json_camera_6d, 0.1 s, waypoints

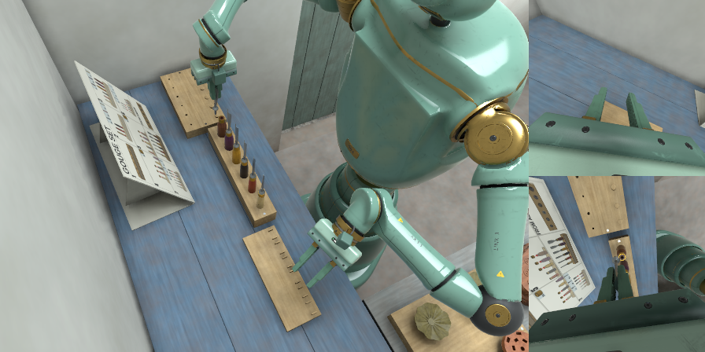R -138 -231 1106, -6 53 85, 89 -34 28, 6. L 90 218 871, -64 74 20, -65 -67 36, 36. Base. Camera 1814, 6 -52 -85
{"right": {"position": [-0.138, -0.231, 1.106], "rotation": [-0.442, -0.775, 0.452, 0.895, -0.345, 0.284], "gripper": 0.006}, "left": {"position": [0.090, 0.218, 0.871], "rotation": [-0.398, -0.097, -0.912, -0.653, -0.669, 0.356], "gripper": 0.036}, "base": [0.000, 0.000, 0.000]}

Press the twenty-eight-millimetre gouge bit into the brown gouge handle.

{"right": {"position": [-0.130, -0.229, 1.099], "rotation": [-0.442, -0.775, 0.451, 0.895, -0.346, 0.283], "gripper": 0.000}, "left": {"position": [0.089, 0.217, 0.872], "rotation": [-0.398, -0.096, -0.912, -0.653, -0.669, 0.356], "gripper": 0.036}, "base": [-0.001, 0.000, 0.000]}
